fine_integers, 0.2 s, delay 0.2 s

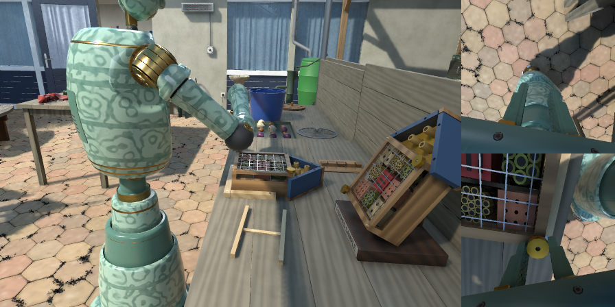R 408 -104 111, 0 -1 -100, -98 22 0, 28. L 343 330 161, 0 -1 -100, 54 -84 1, 29. Base. Camera -208 -1124 514, 47 82 -34, 87 -49 1
40812,-10395,11114,19594,-24450,50,2842,34315,33005,16138,30103,8748,-65,2920,0,0,0

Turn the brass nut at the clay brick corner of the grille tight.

40788,-10408,11062,7765,-30380,172,1862,34335,32996,16148,30110,8749,-68,2920,9,8,-2
